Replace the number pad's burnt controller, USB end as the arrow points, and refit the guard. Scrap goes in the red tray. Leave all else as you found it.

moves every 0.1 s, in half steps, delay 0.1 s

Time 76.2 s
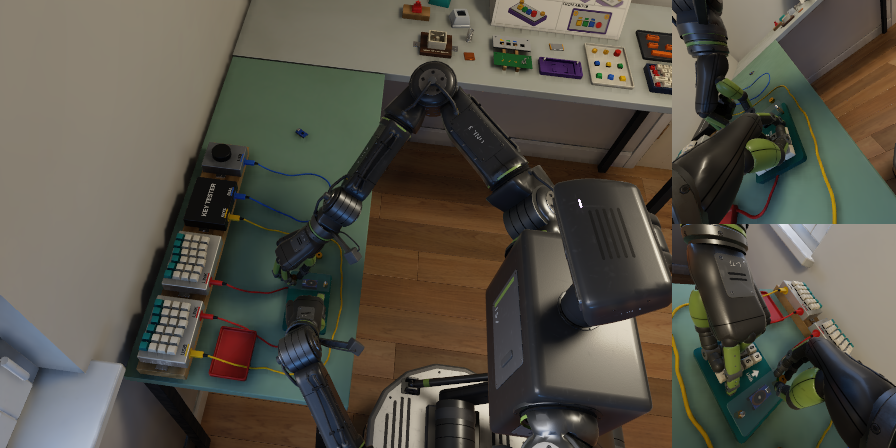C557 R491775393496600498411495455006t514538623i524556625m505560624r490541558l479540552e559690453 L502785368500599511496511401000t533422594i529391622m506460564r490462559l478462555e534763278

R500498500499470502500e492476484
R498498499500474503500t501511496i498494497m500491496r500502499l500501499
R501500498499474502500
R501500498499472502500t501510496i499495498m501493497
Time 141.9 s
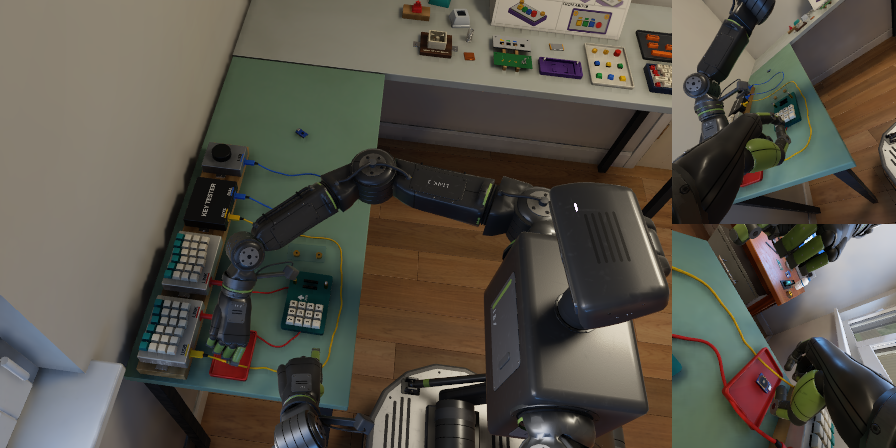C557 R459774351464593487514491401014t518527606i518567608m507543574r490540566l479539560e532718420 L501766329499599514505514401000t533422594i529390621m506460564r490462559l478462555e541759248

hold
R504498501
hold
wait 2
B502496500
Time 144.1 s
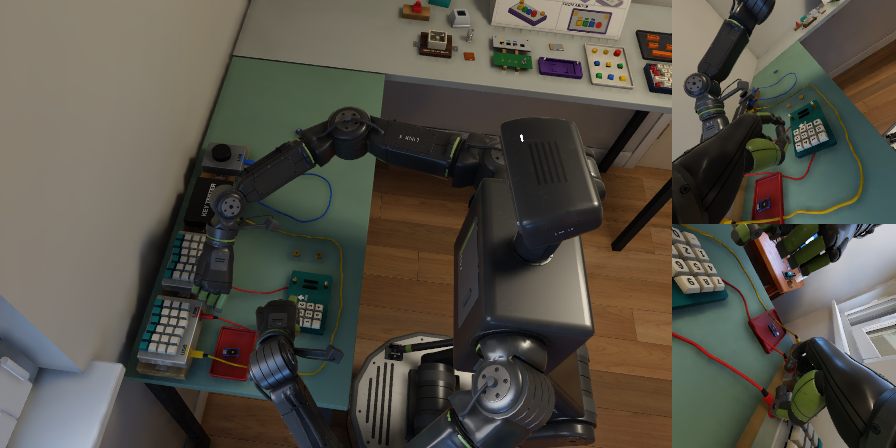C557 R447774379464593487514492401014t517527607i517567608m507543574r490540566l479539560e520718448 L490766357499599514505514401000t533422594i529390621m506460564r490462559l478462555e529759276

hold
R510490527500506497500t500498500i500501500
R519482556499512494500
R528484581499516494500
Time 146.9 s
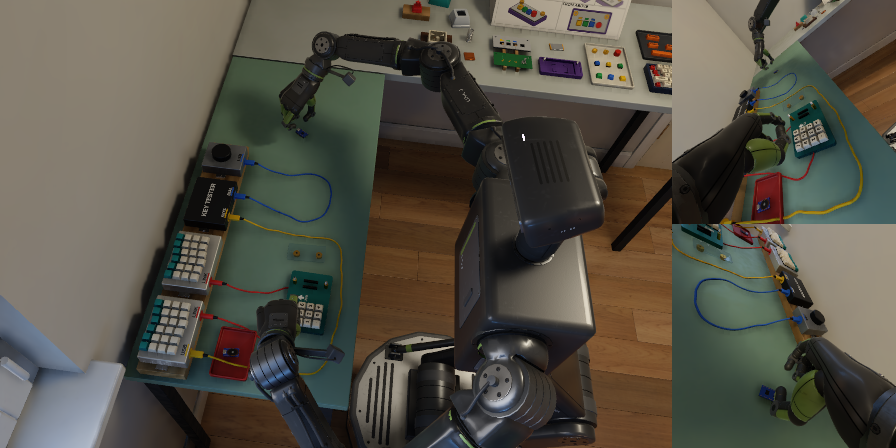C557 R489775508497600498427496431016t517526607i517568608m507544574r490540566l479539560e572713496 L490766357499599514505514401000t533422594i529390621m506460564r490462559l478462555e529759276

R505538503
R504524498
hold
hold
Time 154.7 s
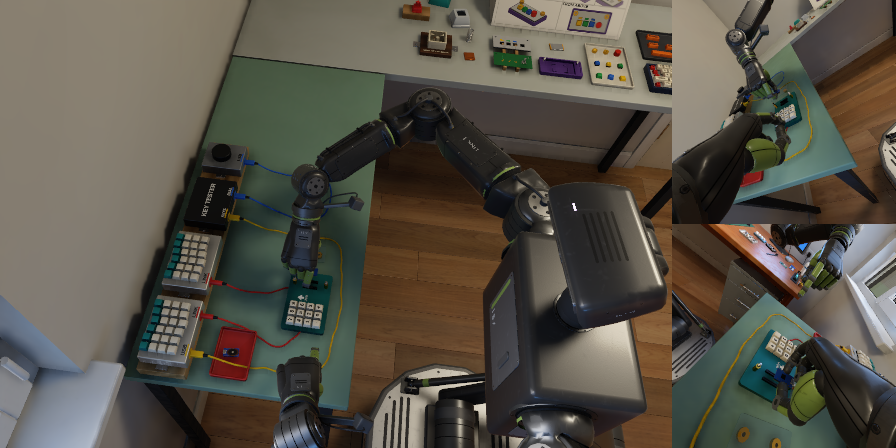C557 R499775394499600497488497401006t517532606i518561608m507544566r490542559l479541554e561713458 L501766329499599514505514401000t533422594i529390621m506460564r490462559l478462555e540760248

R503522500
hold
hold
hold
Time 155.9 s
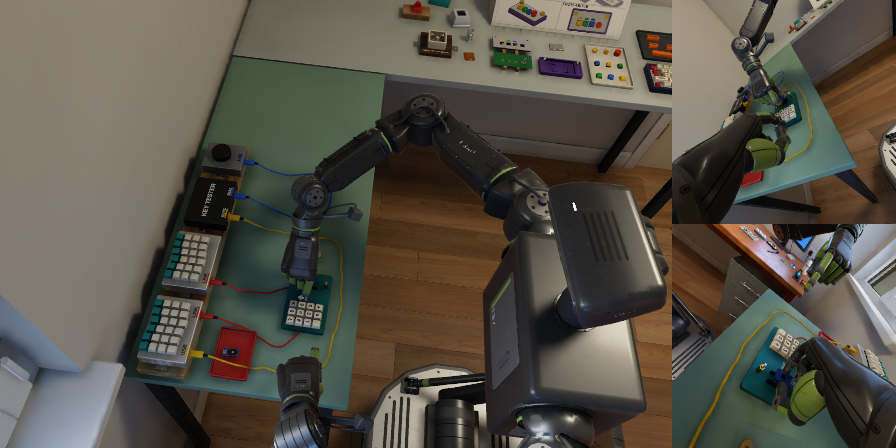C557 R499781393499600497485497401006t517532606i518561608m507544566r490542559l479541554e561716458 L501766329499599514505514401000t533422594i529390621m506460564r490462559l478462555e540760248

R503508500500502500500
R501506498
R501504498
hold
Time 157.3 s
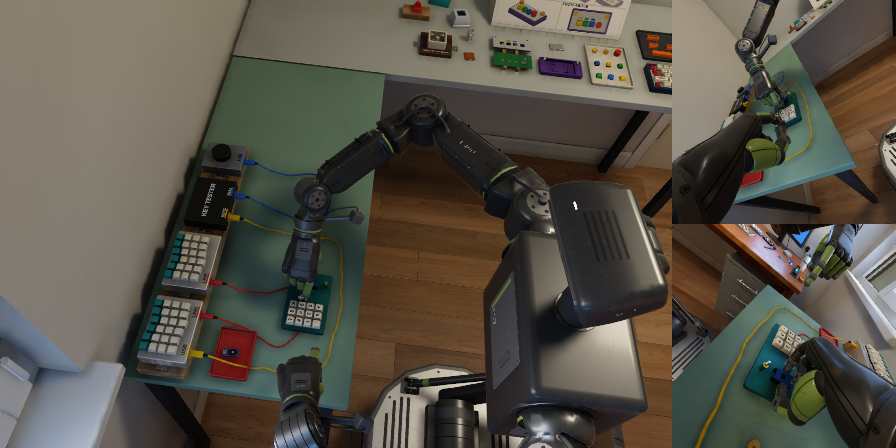C557 R499783393499600497483496401009t517529607i518563608m507544566r490542559l479541554e561716458 L501766329499599514505514401000t533422594i529390621m506460564r490462559l478462555e540759248

Rt500500499i500502500m500500502r500500502l500499501
R502490497m500500505r500500503
R504482498500498500500m500500506r500501503l500500502
R503476500500494500500m500500505r500500502l500500502
R504474501500492500500t500500501r500500502
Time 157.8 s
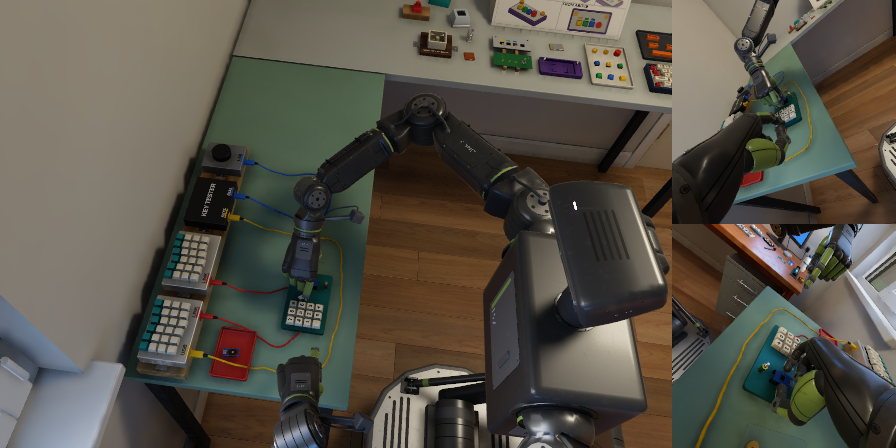C557 R499782393500600497484497401010t517529606i518565608m507543571r490542561l478540555e561716458 L501766329499599514505514401000t533422594i529390621m506460564r490462559l478462555e540759248

R504482501r500500502l500500502
R503492500500498500500m500500501r500500502
Rl500500502
Rr500499501l501500501
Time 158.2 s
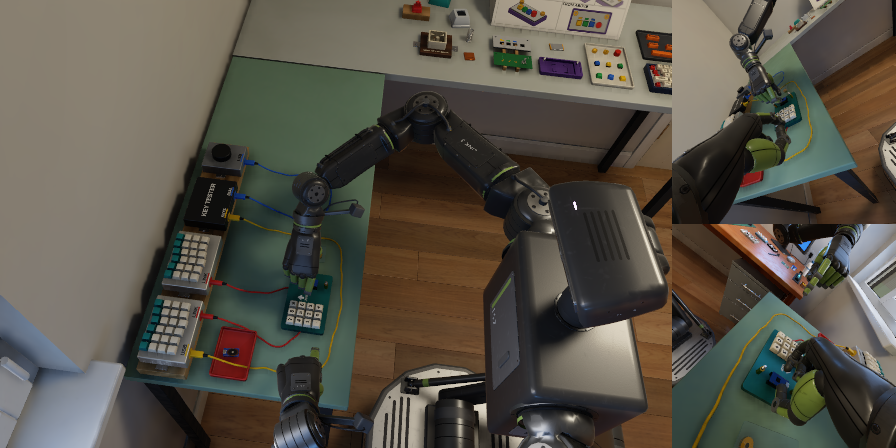C557 R499778393500600496488496401010t518529607i518565608m507543574r490542564l478540558e561715458 L501766329499599514505514401000t533422594i529390621m506460564r490462559l478462555e540759248

Rr500499501
Rt500505500i500495500r500498502l501499501
Rr500499501
Ri500495500
Ri501495500
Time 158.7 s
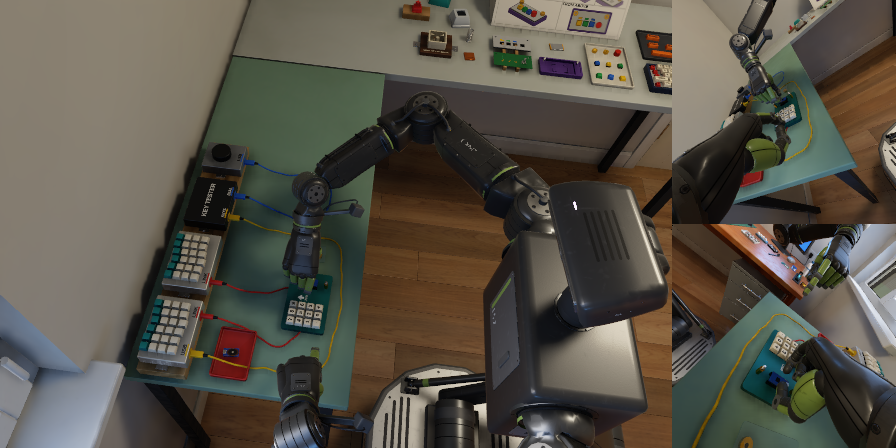C557 R499778393500600496488496401004t518533607i518561608m507543574r490540566l479539559e561715458 L501766329499599514505514401000t533422594i529390621m506460564r490462559l478462555e540759248

Rt500501500
Rt500501500
Rt500503500
Rt500499499i500499499
Rt500503498i500495498m500500499r500500499l500500499
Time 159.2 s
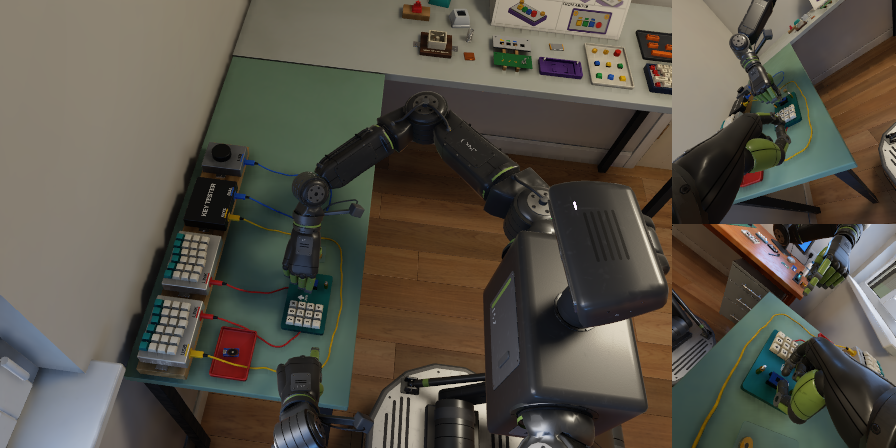C557 R499778393500600496488496401000t518536607i519557608m507543574r490540566l479539559e561715458 L501766329499599514505514401000t533422594i529390621m506460564r490462559l478462555e540759248

Rt500502500i499500500m499500500r500500501l500500501
Rt501505498i501496498m500500499r500500499l500500499
Rt500501501i500502501m500500501r500500501l500500501
R503500500
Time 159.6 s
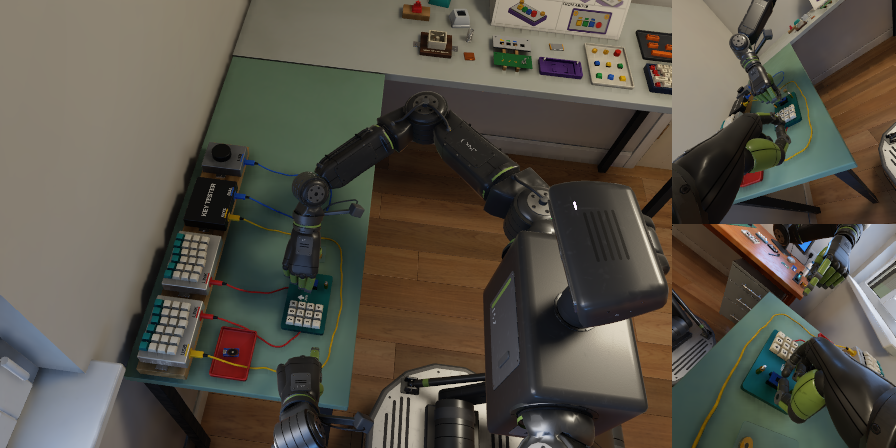C557 R499778393500600496488496401000t518539605i519554607m506543573r490540566l478539559e561715458 L501766329499599514505514401000t533422594i529390621m506460564r490462559l478462555e540759248

R503508500
R503516500
R503518500
R503514500
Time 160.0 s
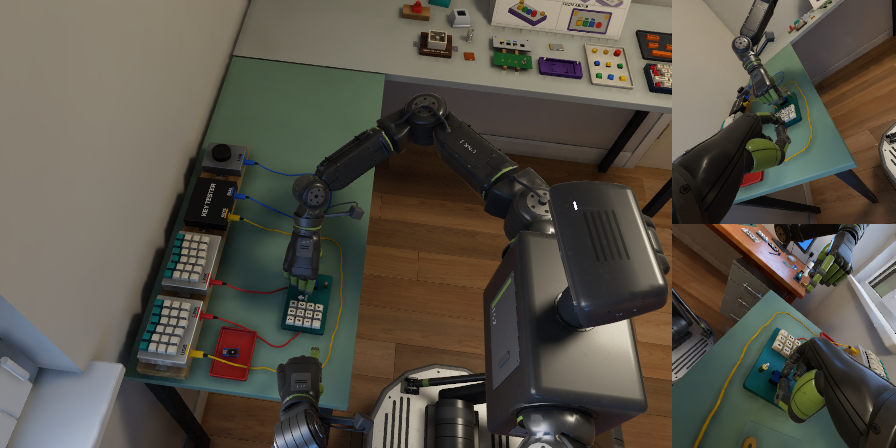C557 R499781393500600496488496401000t518538607i519556608m507543574r490540567l478539560e561716458 L501766329499599514505514401000t533422594i529390621m506460564r490462559l478462555e540759248

R503508500
Ri499501501
hold
hold
R503510500t500499500e497498498
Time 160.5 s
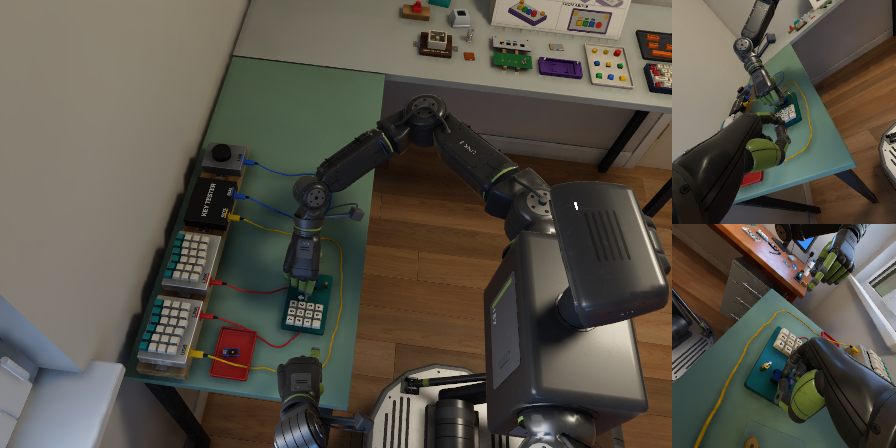C557 R499782393499600496488496401000t517538606i519555607m507543574r490540567l478539560e561717458 L501766329499599514505514401000t533422594i529390621m506460564r490462559l478462555e540759248

R503516500i499502502
R503520500t500499501
R503524500t500500501i499501502
R502530501t501505499i501497500m500500498r500500498l501500498
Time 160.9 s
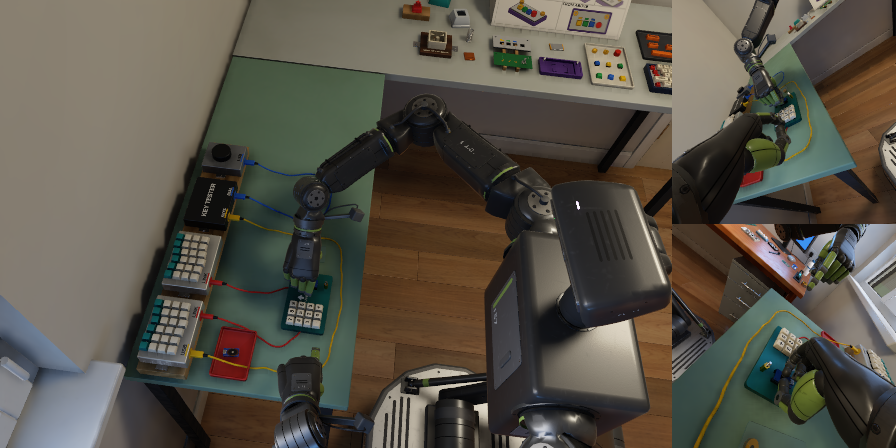C557 R499782393499600496488496401000t517537605i519555606m507543574r490540567l478539560e561716457 L501766329499599514505514401000t533422594i529390621m506460564r490462559l478462555e540759248

R503532502t501511496i501492497m500500497r500500497l501500497
R503532502t502514494i502489495m500500497
R504530501i502490496m500500497r500500497l501500497
Ri501492498m500500497r500500497
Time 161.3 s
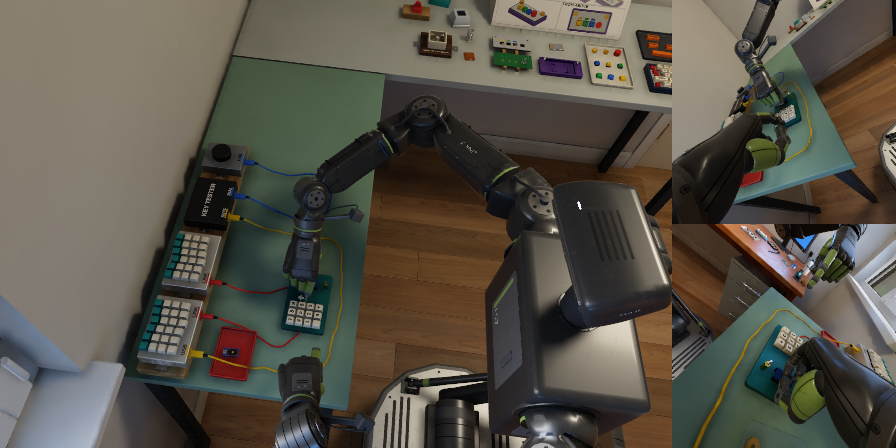C557 R499783393499600496487496401000t518540603i520552603m507543571r490540564l479539557e560717457 L502766329499599514505514401000t533422594i529390621m506460564r490462559l478462555e540759248

Rm500500497l501500498
R506526499t501510497i501493499m500500497r500500497l500500498
R507510497t500507498i499496500m500500497l500500498
R507496497t500506499i499498501
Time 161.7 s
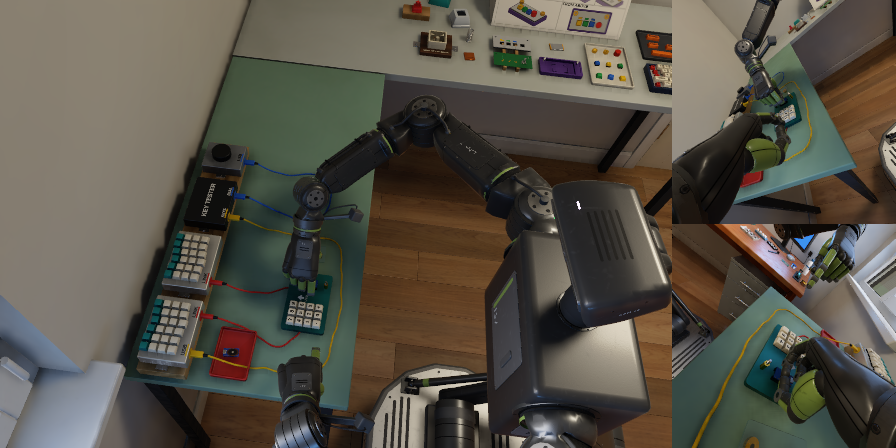C557 R499783393499600496487496401000t519540603i521551604m507543567r490540560l479539554e560717457 L501766329499599514505514401000t533422594i529390621m506460564r490462559l478462555e540759248

R507494497t500502500i499501501m500500501r500501500l500500501
Rt499494503i498509503m500500505r500501504l500500503
Rt499488504i497513503m500500506r500500504
R503496500t499487504i498512503m499500506r500499503
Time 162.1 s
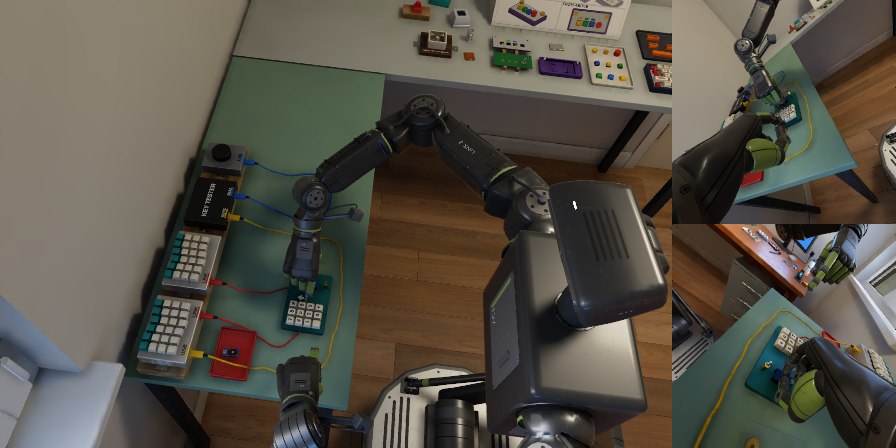C557 R499782393500600496488496401000t518539605i519556606m507543569r490540562l479539556e561717458 L501766329499599514505514401000t533422594i529390621m506460564r490462559l478462555e540759248

Rt500490502i499508501m500500502r500500502l500500502
Rt500495500i500503500m500500502r500500502
Rt500499499l500500502
R501498498t500501499r500500502l500500502
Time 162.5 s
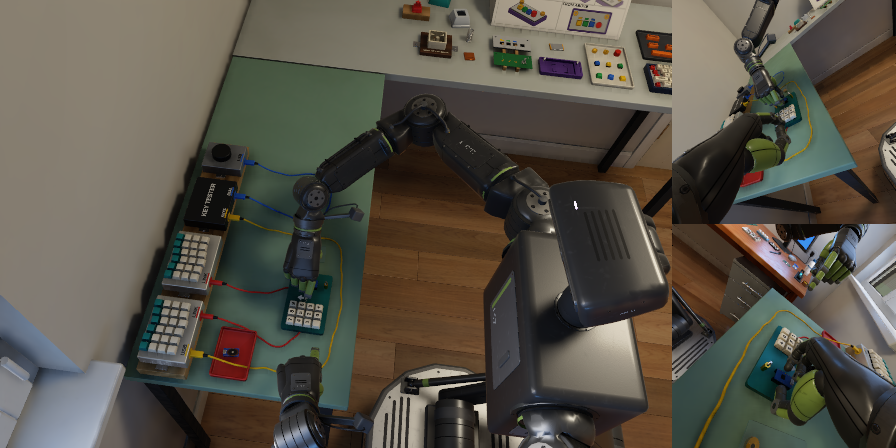C557 R499782393500600496488496401013t517527607i518566608m507543574r490540565l478539558e561716458 L501766329499599514505514401000t533422594i529390621m506460564r490462559l478462555e540759248

R501500498
Rt500505500i500495500
R501500498
Ri500495500
Rt500502500i500500499
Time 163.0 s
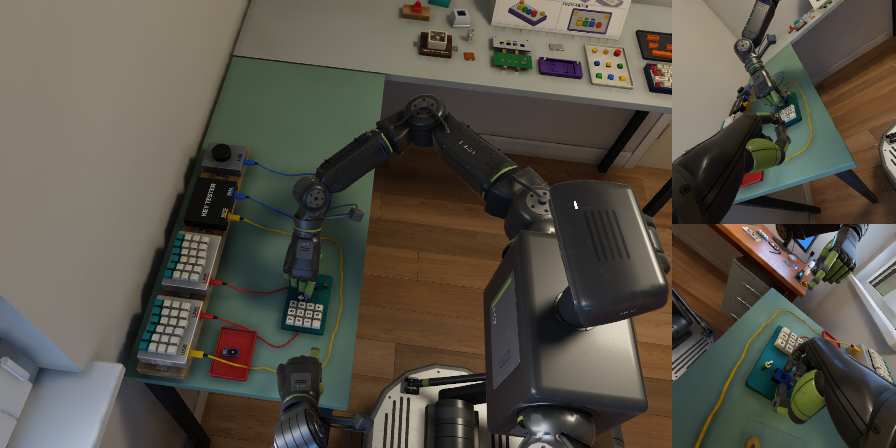C557 R499783393500600496488496401008t517531607i518563608m507543574r490540566l478539560e561717458 L501766329499599514505514401000t533422594i529390621m506460564r490462559l478462555e540759248

Ri500501500
Rt500502500
R503498500t500503500
hold
Rt500503500
Rt500499499i500498499r500500499
Rt501500498i501496498m500500497r500500497l501500497
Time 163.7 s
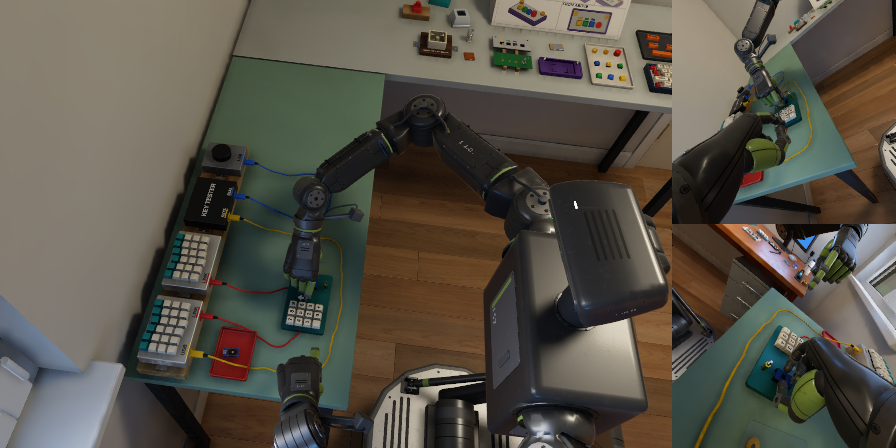C557 R499783393500600496488496401004t517535607i518564608m507543574r490540566l478539560e561717458 L501766329499599514505514401000t533422594i529390621m506460564r490462559l478462555e540759248

R501496498
R503494500t500501499m500500497r500500497
R503492500t500502499i500497499m500500497r500500497l500500498
Rm500500497l500500498
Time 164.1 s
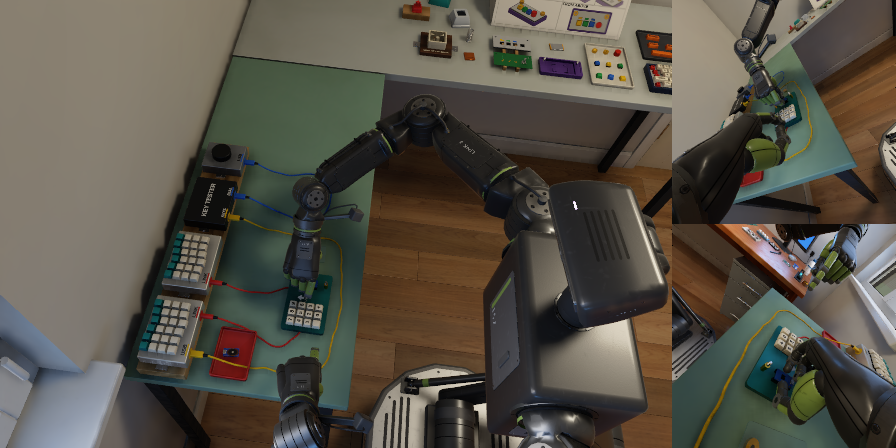C557 R499782393500600497488497401005t518534606i518563608m507543571r491540563l479539557e561717458 L501766329499599514505514401000t533422594i529390621m506460564r490462559l478462555e540759248

Rm500500497r500501497l500501498
Rt500501500i500499500m500500497l500501498
Rt499502501i500496501m500500506r499500505l500499505
Rt500499500i500499500m500500506l500499505
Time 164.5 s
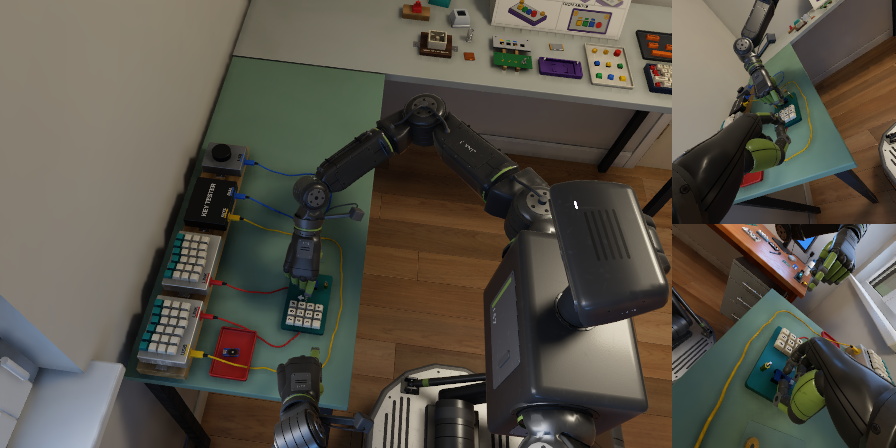C557 R500782393500600496488496401001t518536605i518560607m507543567r491541560l479540554e561716458 L501766329499599514505514401000t533422594i529390621m506460564r490462559l478462555e540759248

Rt500501500i500498500m500501503r500500502l500500502
Rt500501501i500499501m500501502r500500502l500500501
Rt500499501i500501501
Rt500494501i499505500
Rt500491501i499508500
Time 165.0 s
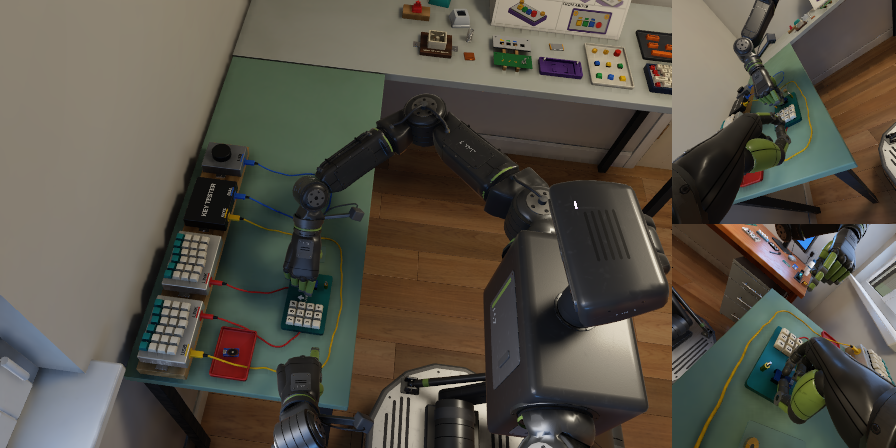C557 R500782393500600496488496401000t518537606i518558608m507544573r490540566l478539559e561716458 L501766329499599514505514401000t533422594i529390621m506460564r490462559l478462555e540759248

Rt500492501i499507500
Rt500496500
hold
hold
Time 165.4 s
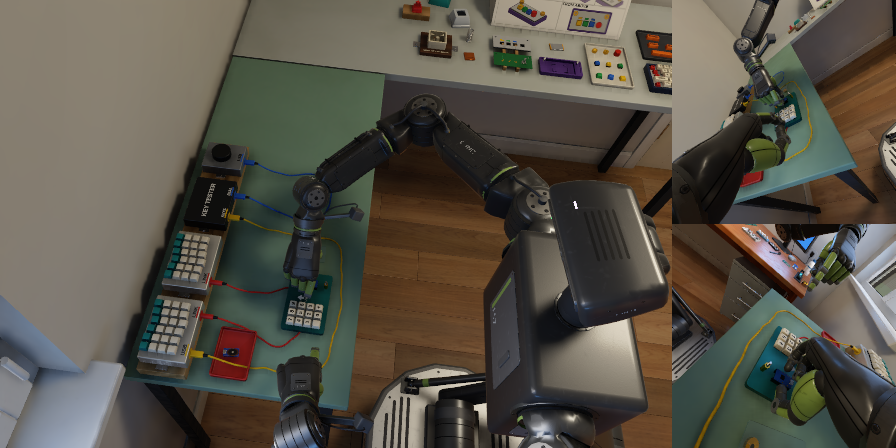C557 R500782393500600496488496401013t517528607i517566608m507544574r490540566l478539559e561716458 L501766329499599514505514401000t533422594i529390621m506460564r490462559l478462555e540759248

R501496498
R501480498
R501464498
R502462501e499478502
R502468501
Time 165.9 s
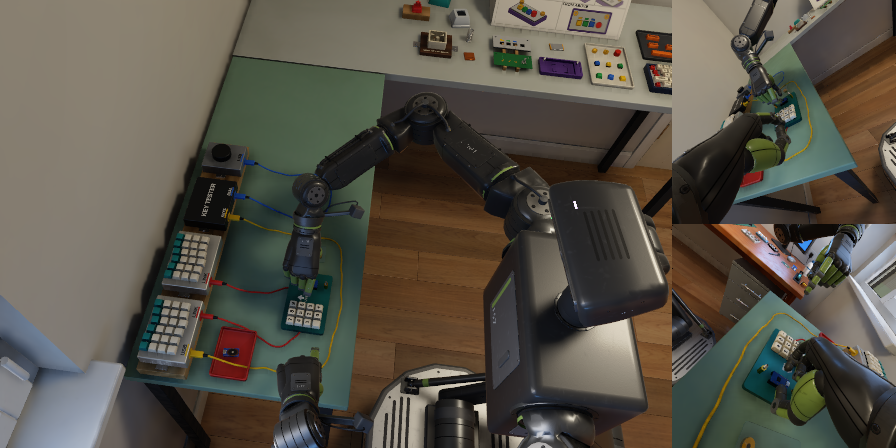C557 R499778393500600496488496401013t518528607i517566608m507544574r490540566l478539559e561715458 L501766329499599514505514401000t533422594i529390621m506460564r490462559l478462555e540759248

R501480498
R501490498
hold
hold
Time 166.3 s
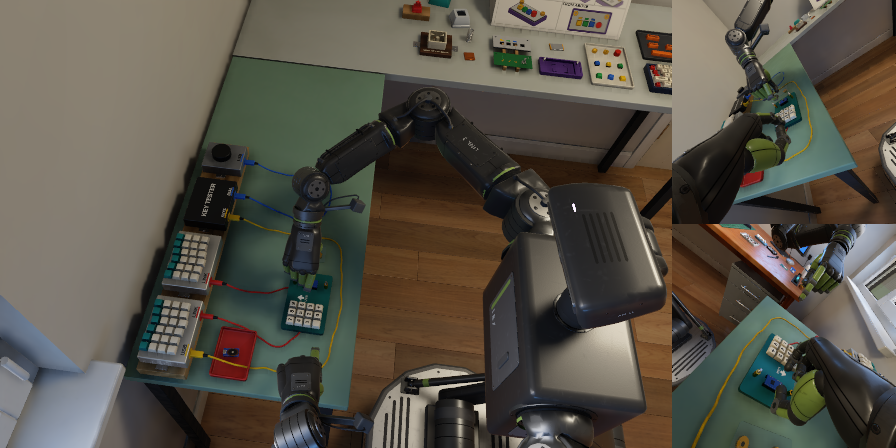C557 R500774393500600496488496401013t518528607i517566608m507544574r490540566l478539559e561712458 L501766329499599514505514401000t533422594i529390621m506460564r490462559l478462555e540760248

Rt500499501i500501502m499500501
Rt500493509i500509511m499501512
Rt501479517i500524517m498513534
Rt500469516i504533513m499544547
Rt498469507i505526505m501557537
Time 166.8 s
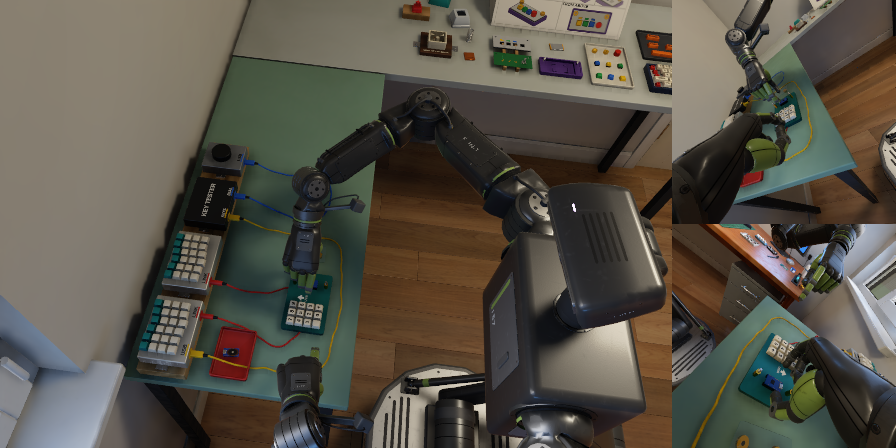C557 R500774393500600497488496401037t518515620i517584623m505548598r490540566l478539559e561712458 L501766329499599514505514401000t533422594i529390621m506460564r490462559l478462555e540760248

Ri506512500m502548517
Rt498490498i504506499m502526502
hold
hold
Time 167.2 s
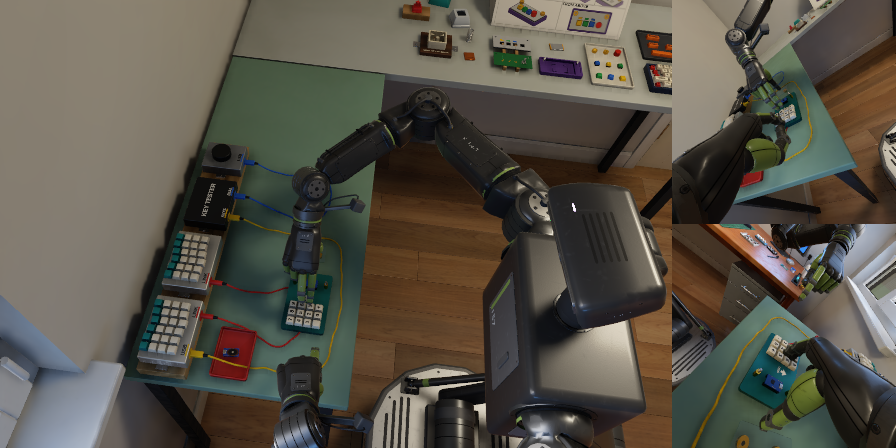C557 R500774393500600497488496401096t516489623i524605625m507605626r490540566l478539559e561712458 L501766329499599514505514401000t533422594i529390621m506460564r490462559l478462555e540760248

hold
R499486512t500512501i500488501m500488500
R497476528500498500500
R496480554500496500500t500515501i500487500m500488500
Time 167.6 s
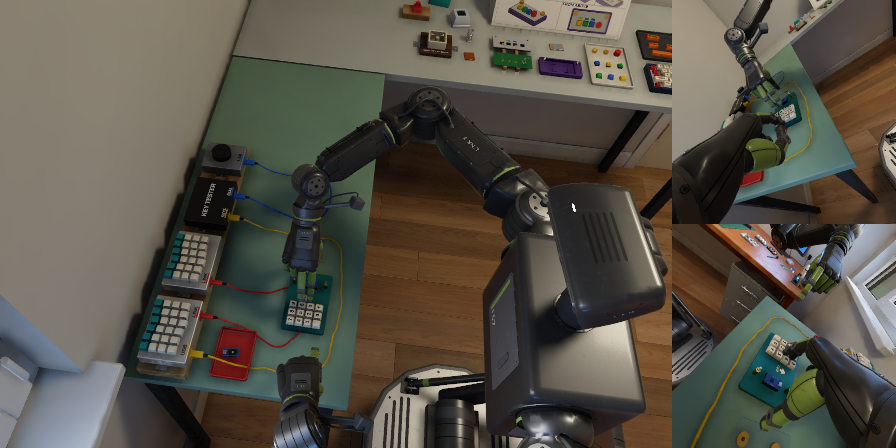C557 R499772396500600497488497401085t515497624i524596626m507597625r490540566l478539559e563712459 L501766329499599514505514401000t533422594i529390621m506460564r490462559l478462555e540760248

R492492573500494500500t500512500i500489500m500488500
R491502577500494500500t500511500i500489500m500488500
R494506567500494500500t500505500i500498500m500498500r500500499e503504502
R497516542t500504500i500497500m500496500r500501500e500502500
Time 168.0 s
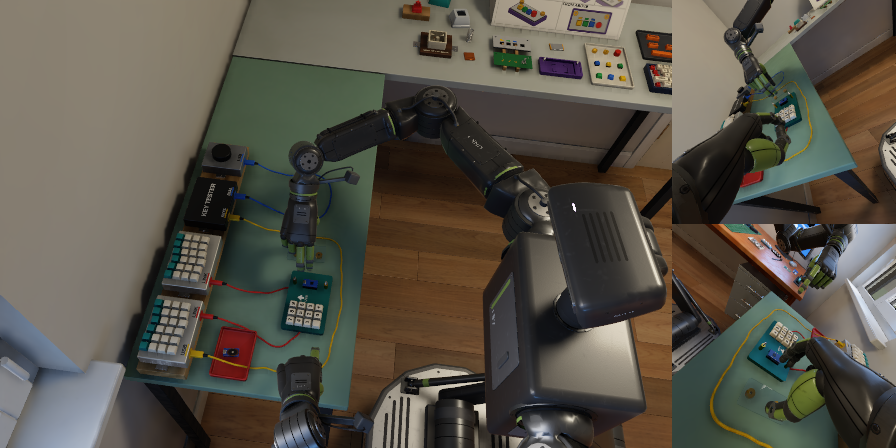C557 R498772410500600496492496400061t515509624i524584625m507585625r490540566l478539559e565713461 L501766329499599514505514401000t533422594i529390621m506460564r490462559l478462555e540760248

R500524517t500503500m500498500
R503520502t500505500i500496500m500495500r500500498l501501498
R501504498t500502500i500499500m500499500r500499500l501500500
Rt500499500i500499500m500499500
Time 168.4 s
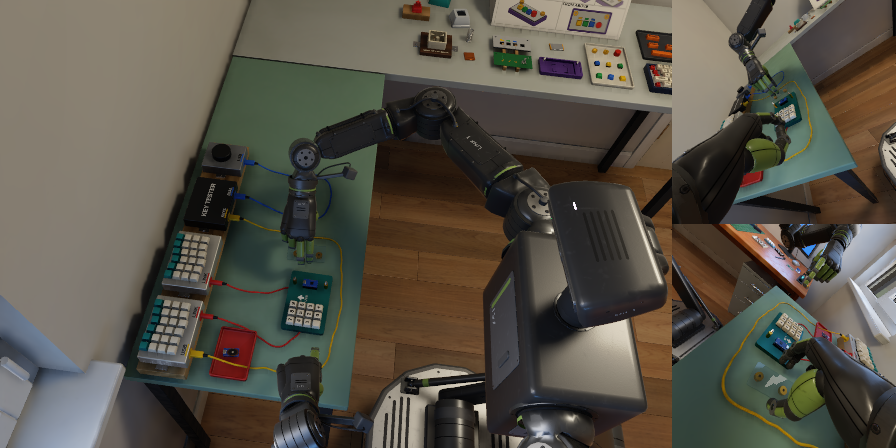C557 R497776414500600496493496400055t515513624i524583625m507582625r490540565l479539558e566714461 L501766329499599514505514401000t533422594i529390621m506460564r490462559l478462555e540759248

Rr500500501
R501500498l500500501
R501512498502498501500
R501524498504496501500
R502528497
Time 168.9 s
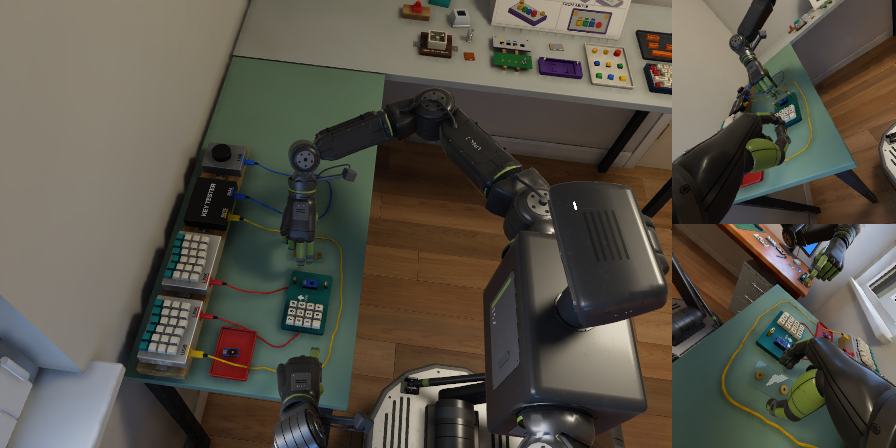C557 R497778414500600497494497400056t515511624i524582625m507582625r490540566l479539560e565715461 L501766329499599514505514401000t533422594i529390621m506460564r490462559l478462555e540759248

R502524497
R501512498
hold
hold
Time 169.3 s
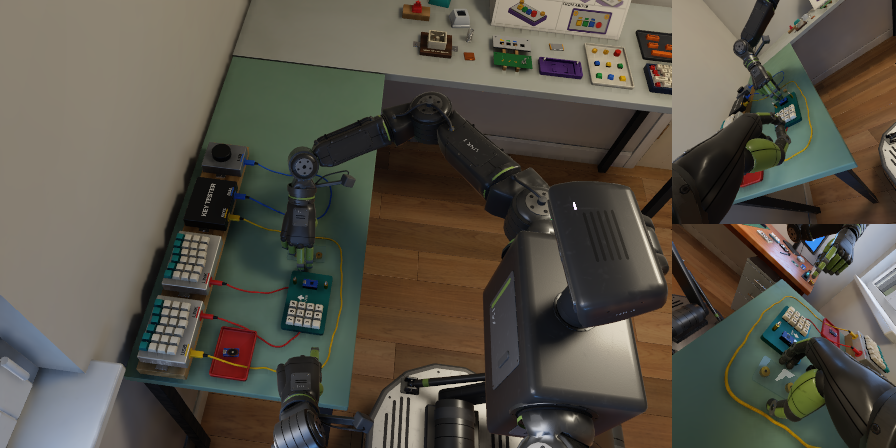C557 R497782414500600498495498400056t515511624i524582625m507582625r490540566l479539560e564717460 L501766329499599514505514401000t533422594i529390621m506460564r490462559l478462555e540759248

Rt500505500i500495500m500495500
hold
Ri500495500m500495500
Rt500504500i500496500m500496500
Ri500498500m500498500
